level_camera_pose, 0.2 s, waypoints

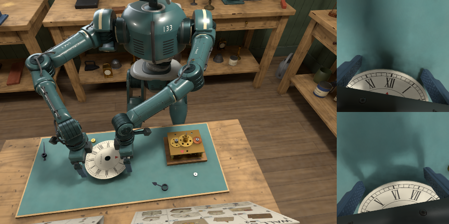R -327 791 465, -1 100 1, -13 -1 99, 109. L -153 791 488, -1 100 0, 12 0 -99, 110. Base. Camera 1632, 1 73 68, 100 -1 0
R418698366499600501487499599109 L462698372499600500512500401110 B500500500

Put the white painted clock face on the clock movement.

R418698366499600501487499599078 L462698372499600500512500401077
